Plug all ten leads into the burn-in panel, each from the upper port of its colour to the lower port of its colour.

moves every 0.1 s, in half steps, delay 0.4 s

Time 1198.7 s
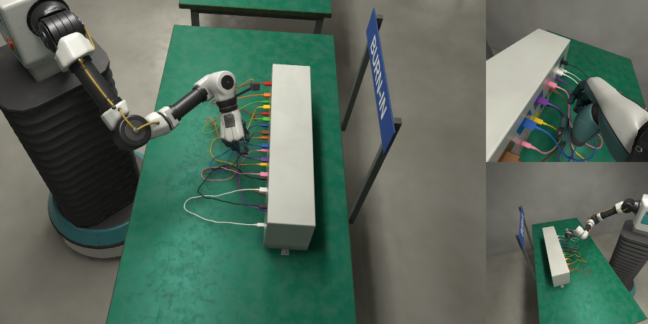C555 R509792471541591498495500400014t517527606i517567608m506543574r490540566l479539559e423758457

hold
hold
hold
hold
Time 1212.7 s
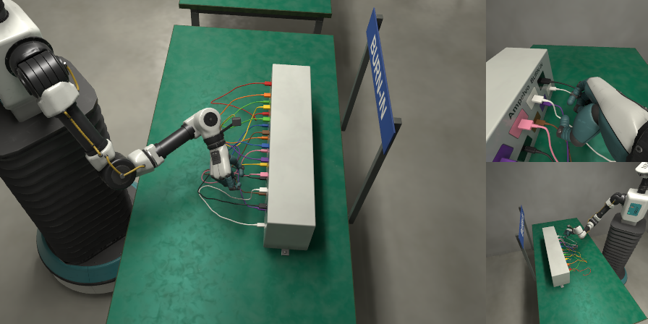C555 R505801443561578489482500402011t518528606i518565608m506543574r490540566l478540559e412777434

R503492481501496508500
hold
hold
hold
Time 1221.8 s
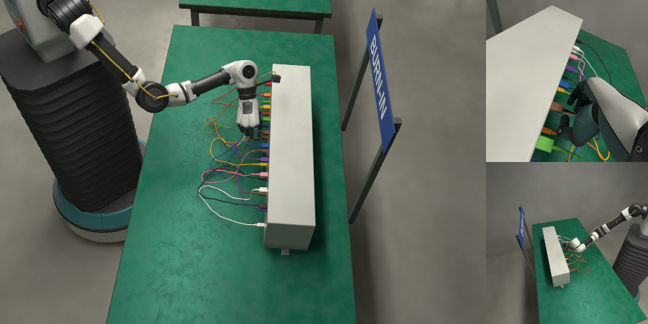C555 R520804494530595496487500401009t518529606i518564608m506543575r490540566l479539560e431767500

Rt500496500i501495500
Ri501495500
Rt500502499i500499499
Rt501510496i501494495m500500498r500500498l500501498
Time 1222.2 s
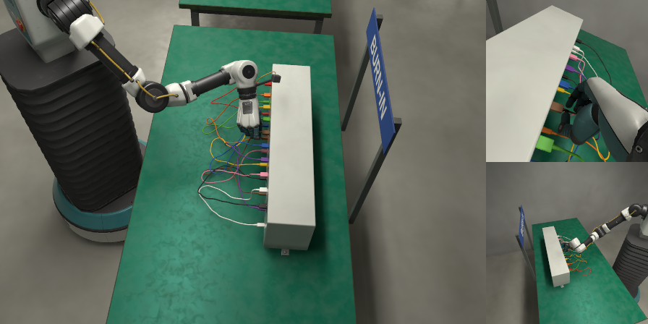C555 R520804494530595496487500401002t518534607i518558608m506543575r490540566l479539560e431767500

Rt502516492i503489491m500500497r500500497l501500497
Rt503520489i504484488m500500497r500500497l501500497
Rt502518490m500500497r500500497l501500497
Rt502519489i504483488m500500497r500500497
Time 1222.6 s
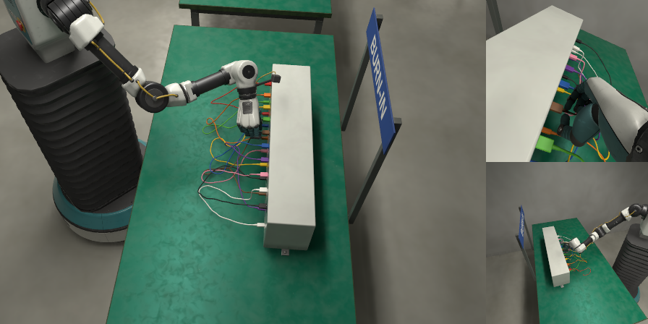C555 R520804494530595496487500401003t518531606i519553608m506543575r490540566l479539560e431767500

Ri504482488m500500497r500500497l500500498
Ri504482487m500500497r500500497l500500498
Rm500500497l500501498
Rt502519487m500500497r500501497l500501498
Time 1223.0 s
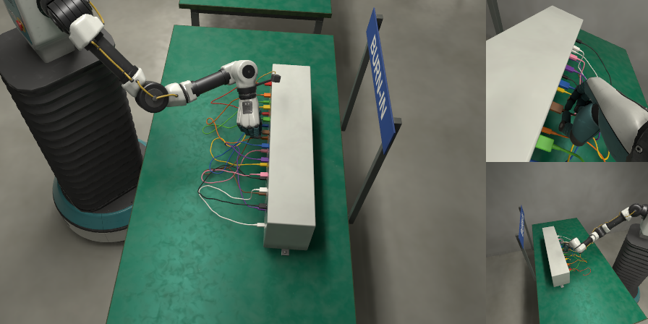C555 R520804494530595496487500401000t518536605i519552607m506543571r490540563l479539557e431767500

hold
R500498500m500500497l500501498
R502496502500500502500
R504496501501500504500m500501498r500501499
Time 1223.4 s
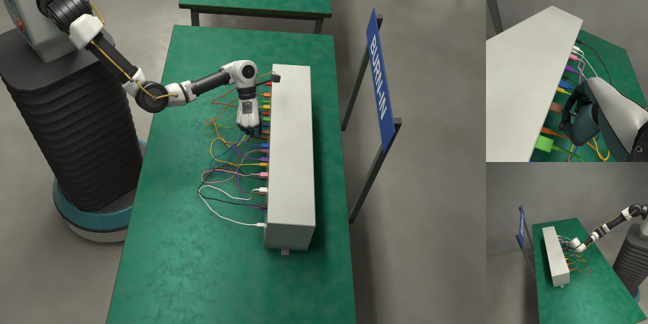C555 R520804494530595496487500401000t518536606i519552608m506543567r490540559l479539554e431767500

R508494501499500506500
R510494501497502505500
R510494503502504500500i504482485m500501499r500501499l500501499
R510494503507504495500t504520488i505480485
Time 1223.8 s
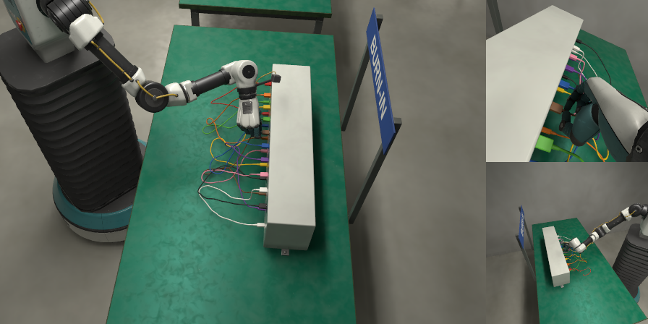C555 R520804494529596496487500401000t518537606i519552608m507543564r490541557l478541552e431766500

R512496502501500494500
R512496500493496495500
R514496500498494498500
R516496500506496501500
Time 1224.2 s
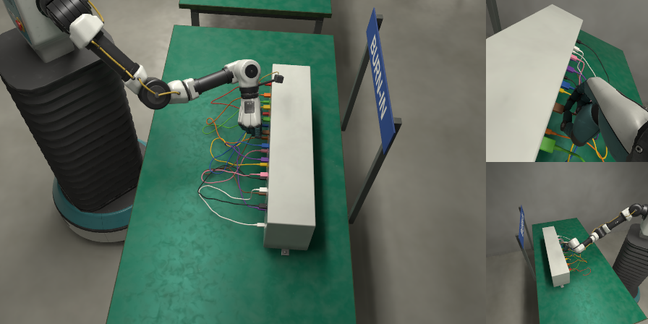C555 R520804494527596495486499401000t516538605i519552608m507544563r490541557l478541551e433766503

R516494500504498501500
R516494502496502503500
hold
R517494504499500496500
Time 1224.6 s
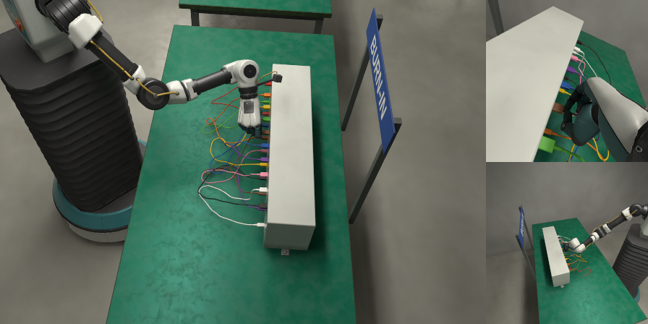C555 R521804494528596496488500401000t515538606i519552609m507545562r490542556l478542551e432766502

hold
hold
hold
R512496502
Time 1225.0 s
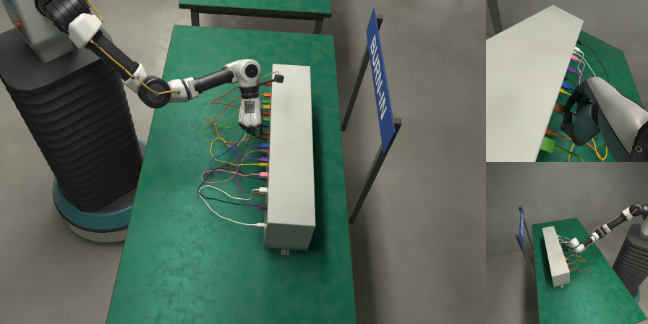C555 R521804494526596495487499401000t515538606i519552609m507545562r490542556l478542551e433766504

R508498501
R504498501
R500498502
R500498502
R500498502
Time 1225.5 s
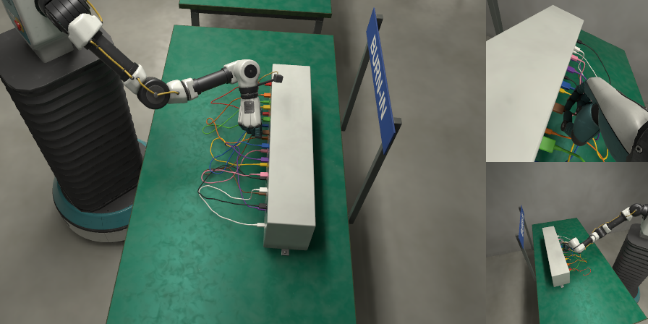C555 R521804494528596496487500401000t515538606i519552609m507545562r490542556l478542551e433766502

hold
hold
Rt502511494i502489492
Rt500500499i500499500
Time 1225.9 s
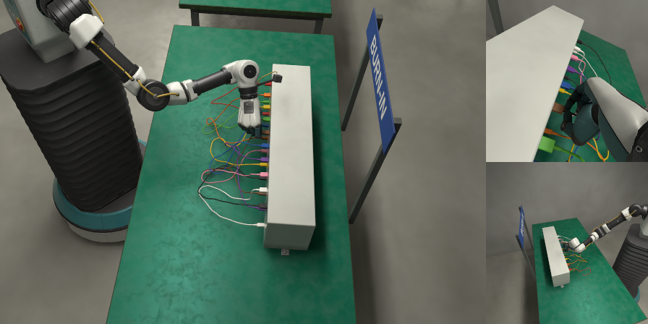C555 R521804494529596496487500401000t515538606i519552609m507545562r490542556l478542551e432766501

Rt500498500i500502500
Rt499495500i499504500
Rt500490500i498514499m500499503r500499502l500499501
Rt501489502i498518499m500499506r500499506l501498505
Rt502494500i498515498r500499505l500499504
Ri499504499m500500506l501499506
R492490501i500498500m500500506r500500502
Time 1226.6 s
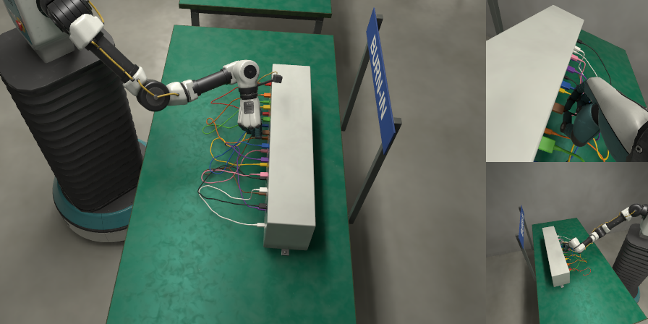C555 R521804494529596496487500401000t515535606i519554609m507545562r490542556l478542551e432766501

R486482502500498498500m500500505l501499504
R480478501499496492500m500500503r500500502
R476480500498492484500r500500502
R476488500499490482500m500500501
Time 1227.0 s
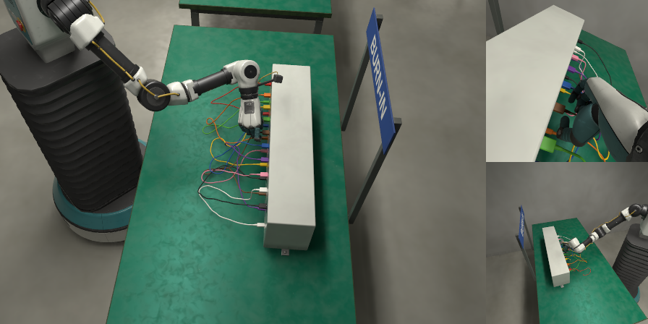C555 R521804494529596496487500401015t517527606i517570607m507544570r490541561l478540556e432766501

R480492501500490486500r500500502
R488494502501494490500
R494496503499498496500
Rr500500501
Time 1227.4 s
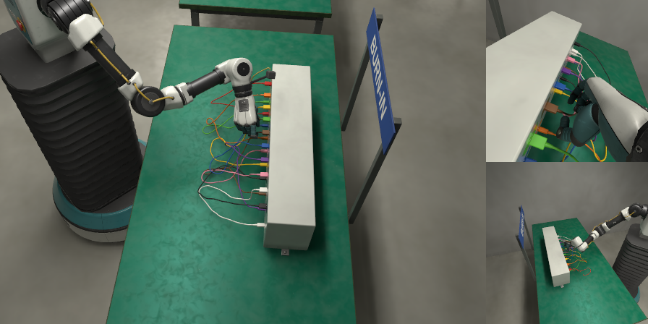C555 R518801494534594496490500401014t517527606i517568608m507544574r490541563l479539559e428766494

hold
hold
R490480501
R484464502
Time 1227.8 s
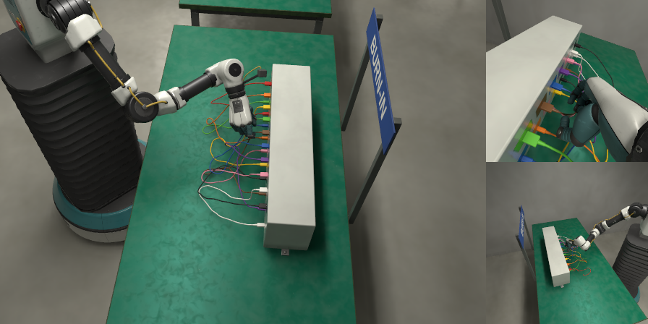C555 R516801494541591498495500400014t517527606i517568608m507544574r490541565l479539559e424766487

R484458500
R486464500
R490476501
hold
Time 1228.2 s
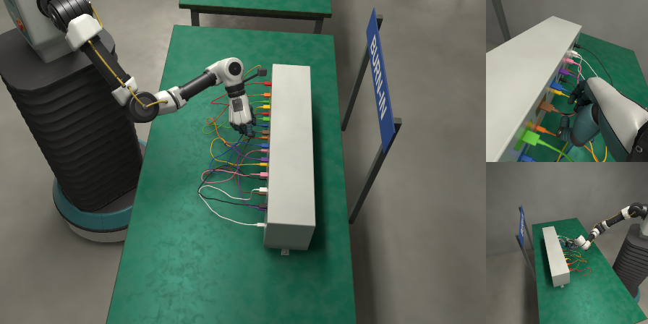C555 R515799494541591498495500400014t517527606i517568608m507544574r491541566l479539559e424765487

hold
hold
B503503500
B511512500
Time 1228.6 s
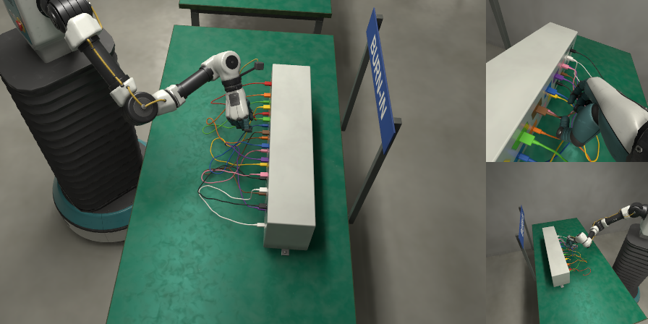C555 R512793494541591498495500400014t517527606i517568608m507544574r491541566l479539559e425761482

B522523500
B531532500
Rt500500501 B535537500
B534536500
B527529500
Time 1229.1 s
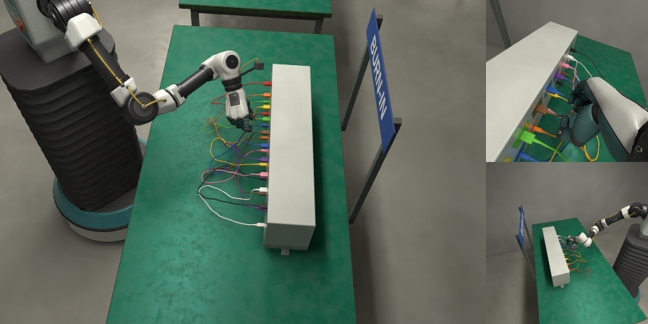C555 R513793496541591499495501400014t517527606i517568608m507544574r491541566l479539559e425761484

B517518500
hold
hold
hold
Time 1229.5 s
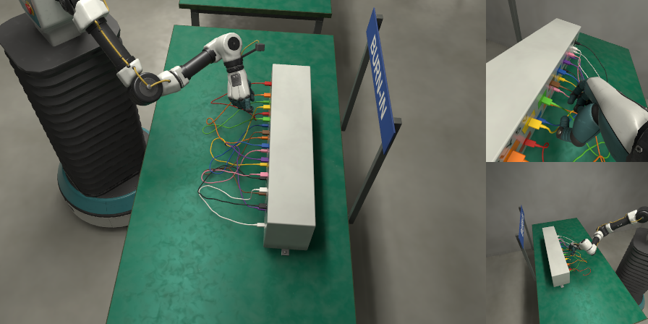C555 R514793519541591498495500400014t517527606i517568608m507544574r491541566l479539559e426762505

hold
hold
hold
hold
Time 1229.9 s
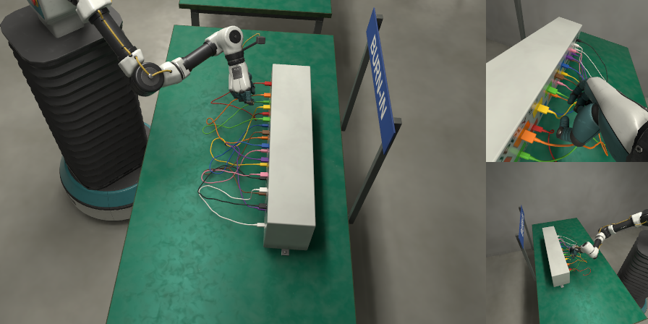C555 R514793523541591498494500400014t517527607i517568608m507544574r491541566l479539559e426760510

hold
hold
hold
hold
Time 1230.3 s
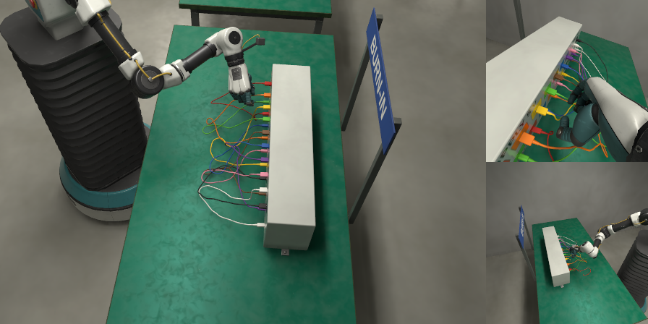C555 R514793523541591498495500400014t517527607i517568608m507544574r491541566l479539559e426761510

R504512501i500499500
R510528501
R514536500t500504499i500497499m500500499r500500499
R512530500t500501500i500499500m499500500r499500500
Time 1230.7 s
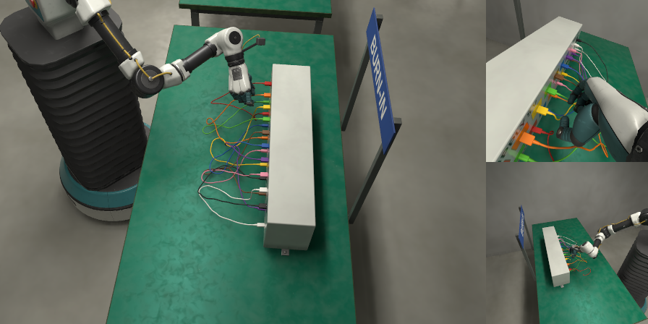C555 R514793523541591498495500400014t517527607i517568608m507544574r491541566l479539559e426761511

R506518501
Rm500500501r500500501
hold
hold
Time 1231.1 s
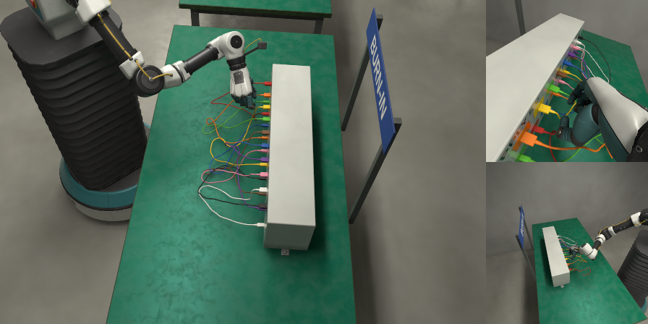C555 R516797523540591498495500400013t517527607i517567608m507544574r491541566l479539559e426764514

Rt501505500i501495500
R500496500
hold
Rt500502500i500495500
Ri500495500
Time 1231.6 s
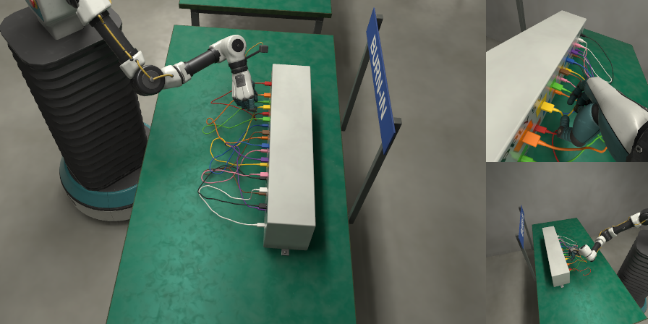C555 R517801523541591498495500400012t517528607i517566608m506544574r490541566l479539559e426766516

Rt499497500i500495500
Rt500496500i501495500
Ri501495500
Ri500495500
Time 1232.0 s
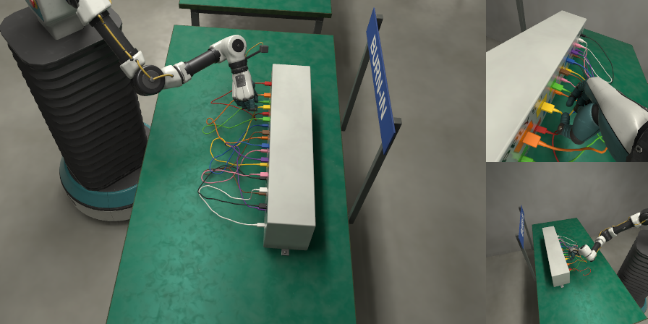C555 R517801523541591498495500400004t518533607i518561608m506544574r490541566l479539559e426766516

Rt500503499i500498499r500500499
Rt501511496i502493495m500500497r500500498l500500498
Rt500505500i500499500m499500500r499500500l500500501
Rt499504501m500500501r500500501l500500501
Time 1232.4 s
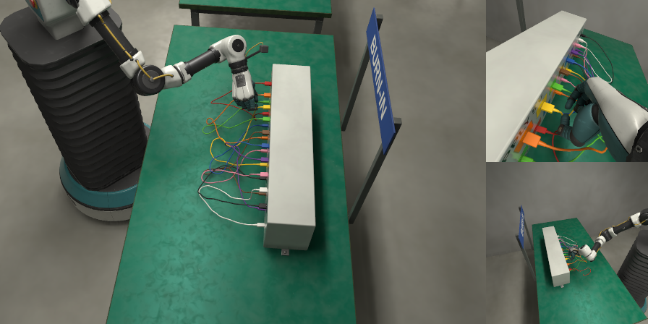C555 R517801523541591498495500400004t517531607i519555608m506544574r490541566l479539559e426766516

Rt499502501
Rt500493500i498514500
Rt500492500i498514500
hold
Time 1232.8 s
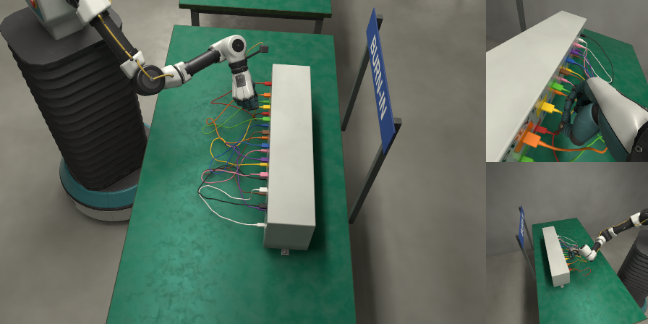C555 R517801523541591498495500400000t518537605i521549606m506544573r490540565l479539558e426766516

hold
hold
hold
R504502501501500504500
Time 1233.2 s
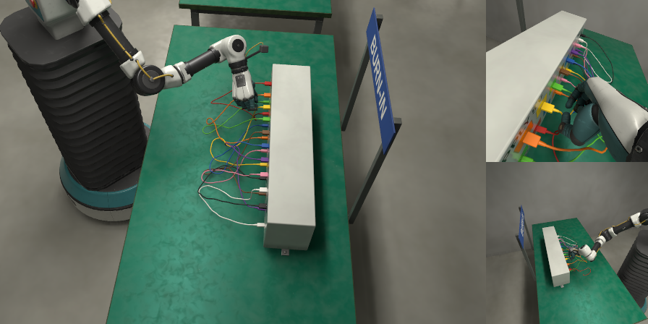C555 R517801523541591498495500400005t517532606i518561607m506544575r490541566l479539560e426766516

R514508502499500510500
R522514501500500514500
R525514502500500514500
R516510502501500510500
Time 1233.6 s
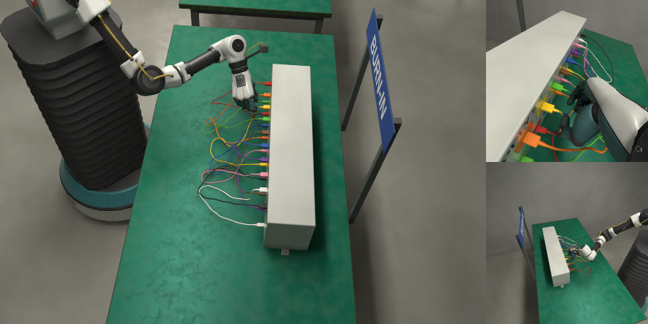C555 R517801523540591498495500400010t517529606i517565608m506544575r490541566l479539560e426766516

R506502501
hold
hold
hold
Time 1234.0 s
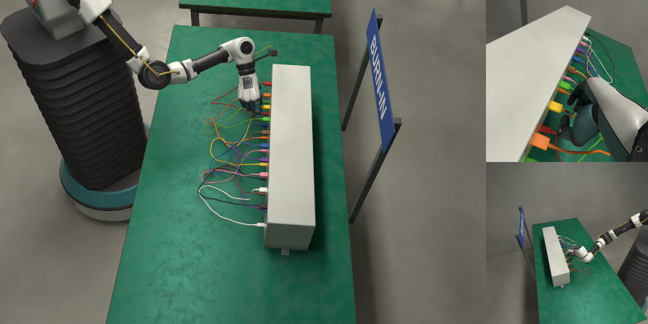C555 R522804523532595498494500400010t517529606i517565608m506544575r490541566l479539560e430767524

hold
R498498500500504500500
R496498501500510500500
R496496501498512500500
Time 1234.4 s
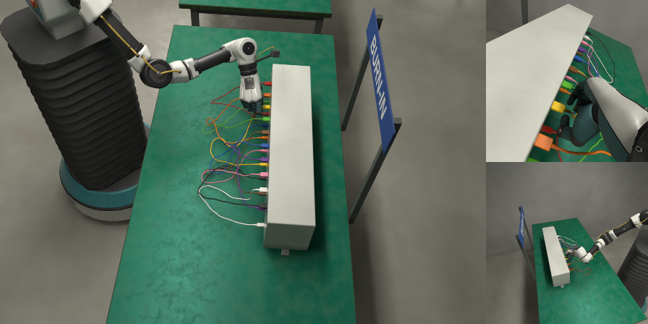C555 R522804523531595499494500400010t517529606i517565608m506544575r490541566l479539560e431766526

R496496501498510500500
hold
hold
hold
Rt500505500i500495500
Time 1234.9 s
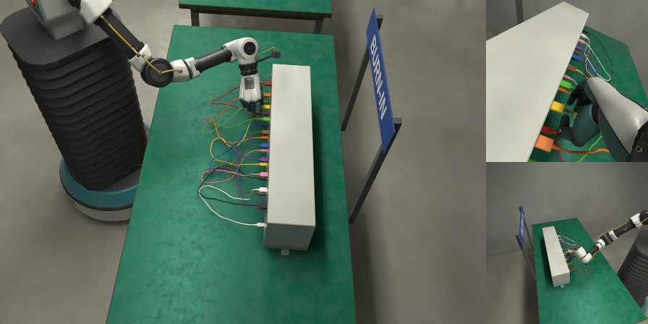C555 R522805523531595497489500401010t517529606i517565608m506544575r490541566l479539560e432767528

hold
Ri500495500
Ri500495500
Rt500501500i501495500
Rt500497500i501495500
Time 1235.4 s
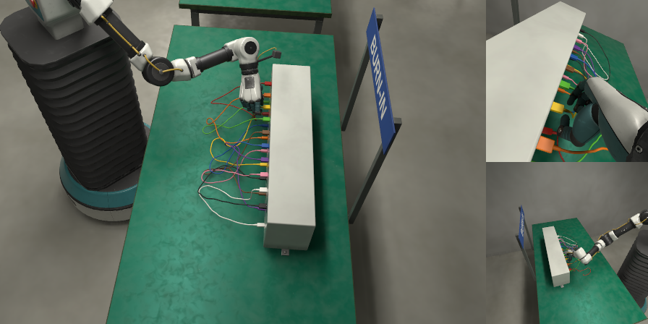C555 R522805522531595496487500401009t517530606i518564608m506544575r490541566l479539560e432767529

Rt500496500i501495500
Ri500495500
Rt500503499i500498498m500500499r500500499
Rt501511496i501493495m500500497r500500497l500500498
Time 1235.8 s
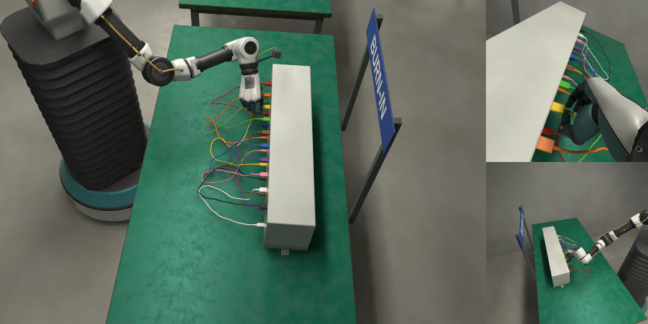C555 R522805523530595496487500401002t517534607i518558608m506544575r490541566l479539560e432767529

Rt502517491i503488490
Rt503519489i504485489m500500497r500500497l501500497
Rt503519489i504484489m500500497r500500497
Rt503519488m500500497l501501497
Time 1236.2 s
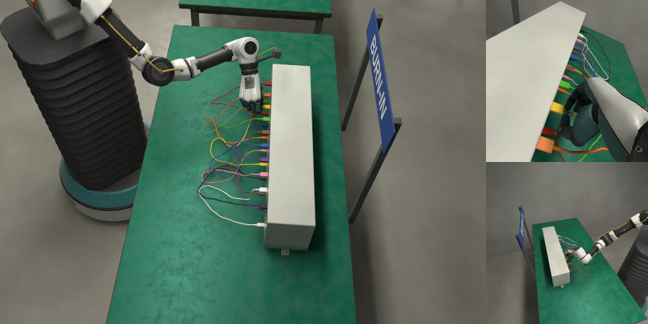C555 R522805522530595496487500401002t517531606i519553608m506544575r490541566l479539560e432767529

Rt503520488i504483488m500500497r500500497
Rt503521487i504482487m500500497l500500498
Rm500500497r499500497l500500498
hold
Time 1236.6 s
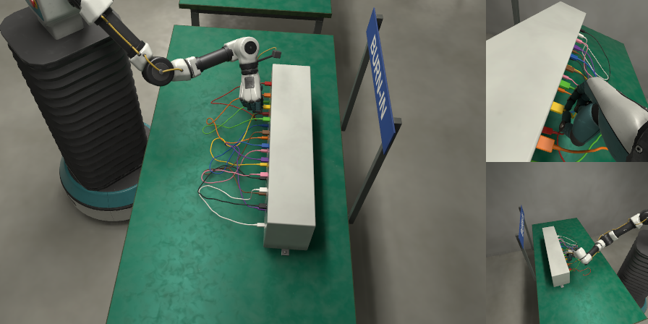C555 R522805523531595496487500401000t517536606i519552607m507544571r490540563l479539557e432767529

Rt503522486i504481485m500500497r500501497l500501498
hold
R500496500500502502500
R504494501501502504500m500501498r499501499l500501499
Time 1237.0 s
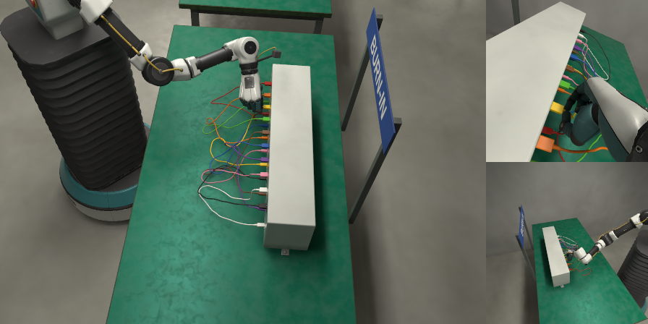C555 R522805523531595496487500401000t517537607i519552608m507544567r490540560l479540554e432767529

R506492501499500506500
R508492503497500507500
R510494503502502502500i505480484r500502499l500500499
R510496503507504495500
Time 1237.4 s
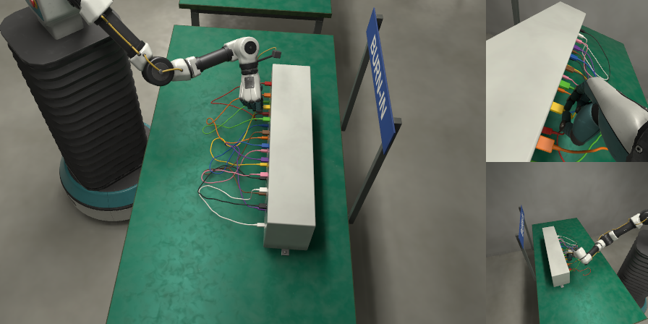C555 R522805523530595496487500401000t517537607i519552608m507544564r490541557l479541552e432767529

R512496502501500492500
R514496500493496493500
R514496500498494498500
R516494500508494501500
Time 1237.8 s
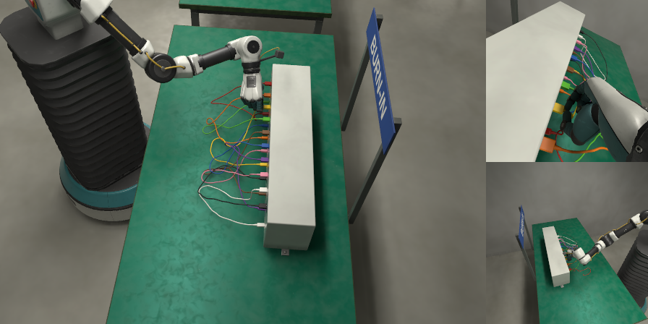C555 R522804523526596495486499401000t516538607i519552609m507545563r490542556l478542551e434766532

R516494500505498503500
R518492501496502503500
hold
R519494503499500496500
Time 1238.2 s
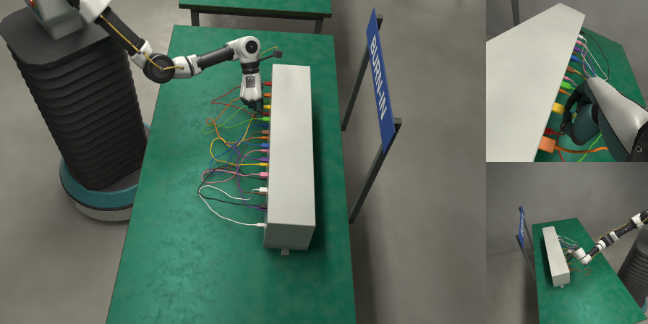C555 R522804523529596495487499401000t516538607i519552609m507545563r490543556l478542551e434766531

hold
R518494501501500496500
hold
hold
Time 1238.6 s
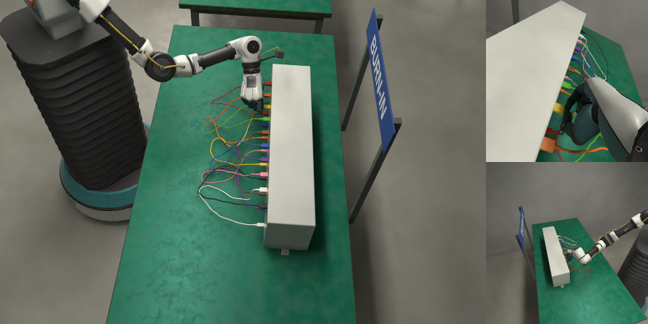C555 R522804523526596495487499401000t516538607i519552609m507545563r490543556l478542551e435766533

R514496502
R508496501
R504498501
R500498502
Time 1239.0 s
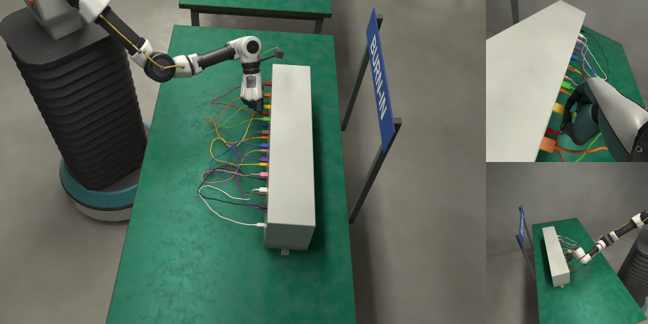C555 R522804523528596496486500401000t516538607i519552609m507545563r490543556l478542551e435766532

R500498502
hold
hold
Rt504519488i504483486m500500501r500499501l500500501
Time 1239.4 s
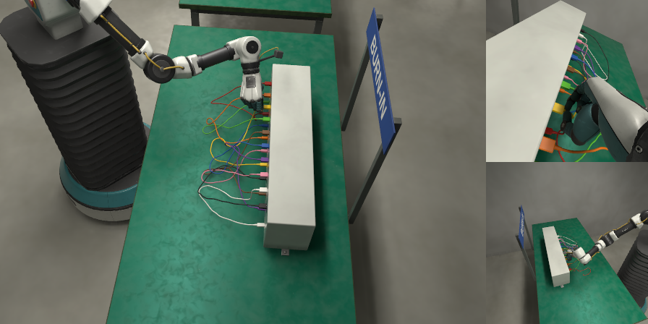C555 R522804523528596496487500401000t516538607i519552609m507545563r490543556l478542551e434766531

Rt503508494i502495493m500500502r500498503l501499503
Rt502495500i499510498m500499506r500499505l501498507
Rt501489500i498515499m500497509r500498506l501498504
Rt501487502i497516501m499499509r500499504
Rt501488501i498509501r500500502l500500502
Ri499502501r500500502
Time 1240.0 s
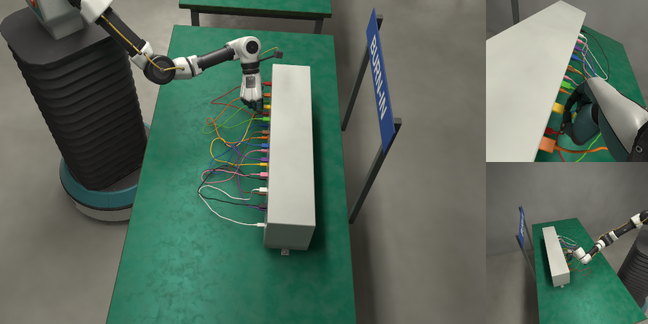C555 R522804523528596496487500401000t516538607i519552608m507545563r490542557l478541552e433766530

Rt500500499i500499500r500500502
R492490501r500500502l500500502
R486480502499498496500t499503500r500500502
R480478501499494490500t500502500i500499500
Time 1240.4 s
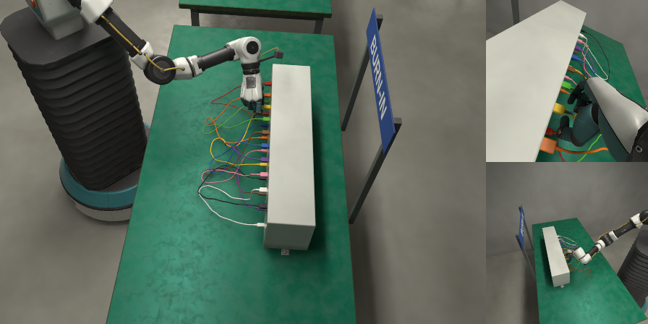C555 R523804522528596496487500401015t517526607i517568608m506543573r490541562l478539556e434766530

R476482500498490484500r500499501l501500501
R476488500500490484500
R480492501500492486500
R488494504499494490500
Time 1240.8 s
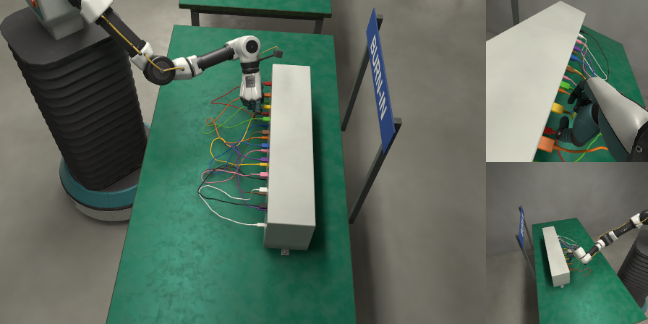C555 R522803523529596496487500401015t517526606i517568608m506543574r490541565l478539559e433766528

R494496503
hold
hold
R490480501
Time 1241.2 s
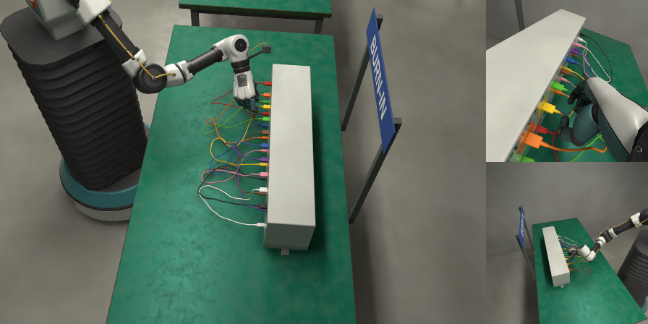C555 R518801523539592498493500400013t517527606i517567608m506543574r490540566l479539560e427766518

R478462501t500499500
R462448502t500502500i501497499r500500499l500500499
R452446503t499500500i500499500r500500501l500499500
R454454503t500504499i501496499m500500499r500500499l500500499
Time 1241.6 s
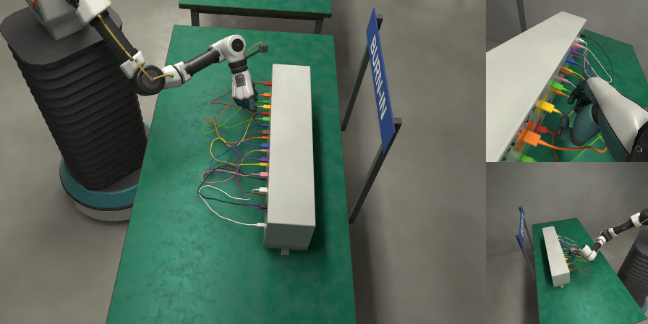C555 R517801523541591498495500400013t517527606i517567608m506543574r490540566l479539560e425766517

R464470503t500500501i499500500m500500501r500500501l500500501
R478484503t500500501
Rm500500501
Rt500499500
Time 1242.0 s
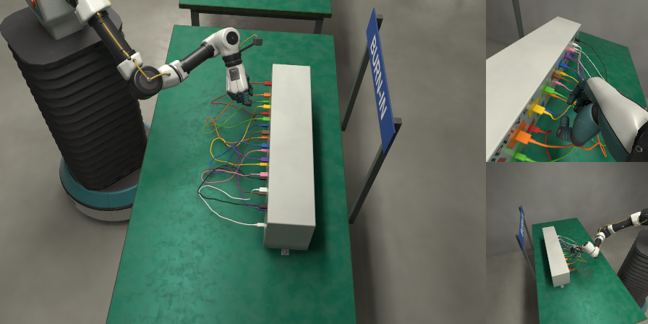C555 R511792523541591498495500400012t517528606i518566607m506543574r490540566l479539559e425759507

Rl500500499
hold
B497503500
B490510500
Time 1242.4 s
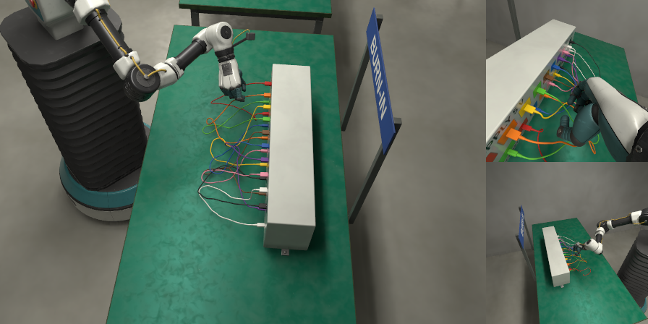C555 R506789524541591498495500400011t517528607i517566607m506543574r490540566l479539560e425752500

B480519500
B471527500
B465533500
B464534500
